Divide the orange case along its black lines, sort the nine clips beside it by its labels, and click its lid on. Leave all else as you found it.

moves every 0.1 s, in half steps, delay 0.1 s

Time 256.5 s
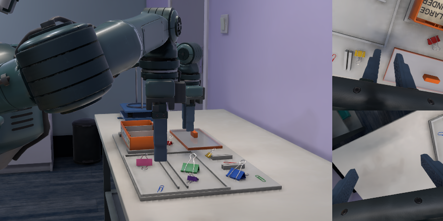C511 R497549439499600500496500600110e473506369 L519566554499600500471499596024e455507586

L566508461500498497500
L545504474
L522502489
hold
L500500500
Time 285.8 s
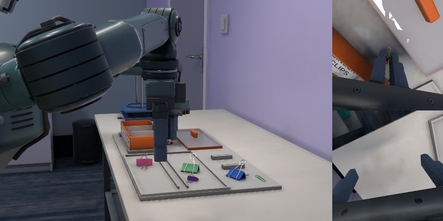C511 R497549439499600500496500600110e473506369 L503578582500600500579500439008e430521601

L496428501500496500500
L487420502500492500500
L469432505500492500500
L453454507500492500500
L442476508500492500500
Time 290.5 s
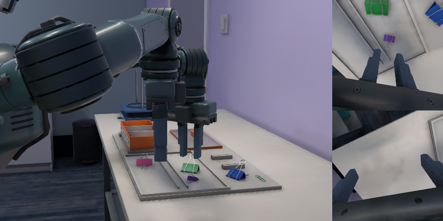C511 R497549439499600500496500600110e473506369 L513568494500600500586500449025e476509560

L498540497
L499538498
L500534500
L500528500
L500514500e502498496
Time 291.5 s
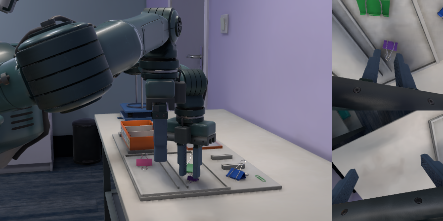C511 R497550439499600500496500600110e473506369 L512579493500600501586500449020e477514559

hold
L500500500500500500495
hold
L500500500500500500497
hold
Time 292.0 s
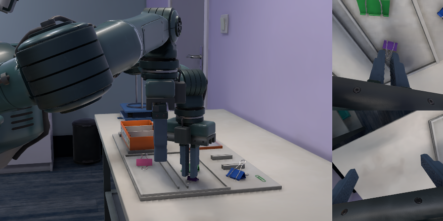C511 R497549439499600500496500600110e473506369 L512579493500600501586500449009e477514559

L500500500500500500497
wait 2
L500476500
L500452500
L500430503
L496422511
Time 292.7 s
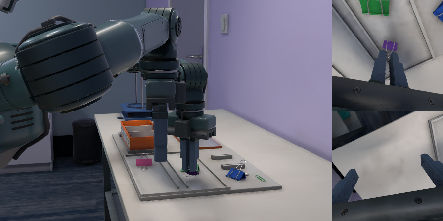C511 R497549439499600500496500600110e473506369 L512572493500600501586500449008e476510560

L490432527
L482452543e473476537
L476474565e463486555
L469488583e452500570
L465498593500500503500e443508577
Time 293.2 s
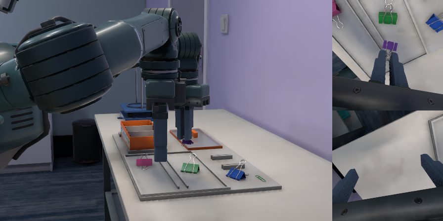C511 R497550439499600500496500600110e473506369 L508558506501600501586500449008e467506572

L462500597500502503500
L464498596
L464498596
L464500596
L462500597
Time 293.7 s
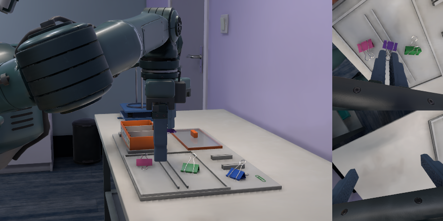C511 R497549439499600500496500600110e473506369 L498558533500600500586500449008e448511592

L462500597e419516545
L464500596
L464500596500502500500
L464500596
L464498596
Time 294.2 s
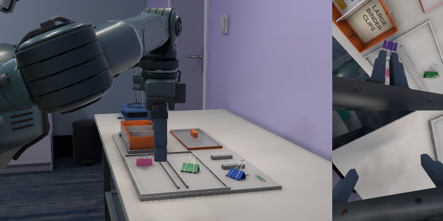C511 R497549439499600500496500600110e473506369 L489558557500600500585500448008e429516601

L464498596
L467502589
L471510579
L478524558
L486540538
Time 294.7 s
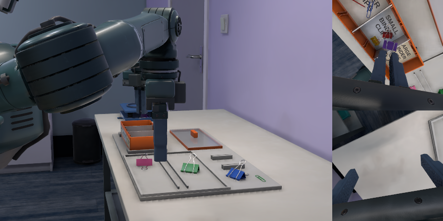C511 R497549439499600500496500600110e473506369 L479559584500600500585500448008e408525605

L493550520
L498556507
L500552500
L500544500
L500536500500502500500
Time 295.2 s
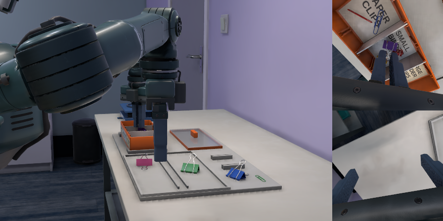C511 R497549439499600500496500600110e473506369 L478573588500600500585500448008e404526605

L500528500500502500505
L500516500
hold
hold
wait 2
L500478500
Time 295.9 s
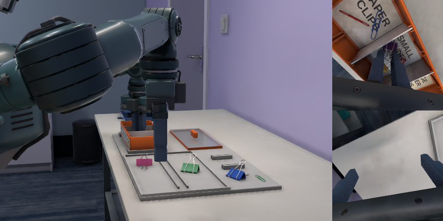C511 R497549439499600500496500600110e473506369 L478578588500600500585500447013e404527605

L502454499
L504442495500498500500
L508440487500496500500
L516454471500496500500
L524472455501496502521
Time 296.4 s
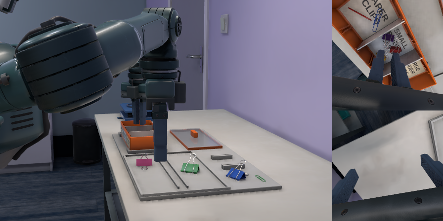C511 R497549439499600500496500600110e473506369 L479565586500600500586500449013e408525605

L535490437501494502500
L543502421500494500500e566474491
L547508413499494498500e572472487
L549508412500494500500e580472481
L550506413500494500500e581472475
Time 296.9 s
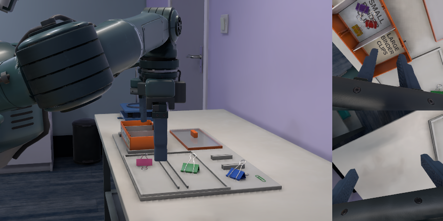C511 R497550439499600500496500600110e473506369 L490564565500600501588500453034e428518602

L549506414499494498500
L547506413499494498500
L549508412500494500500
L549508412500494500500
L549506414499492498500
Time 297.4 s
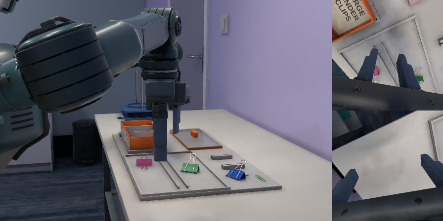C511 R497549439499600500496500600110e473506369 L503566541499600501591501459034e451513590

L549506414499492498500e570486441
L547506418499494498500e564486438
L537504433
L524504455500498500500
L512502479
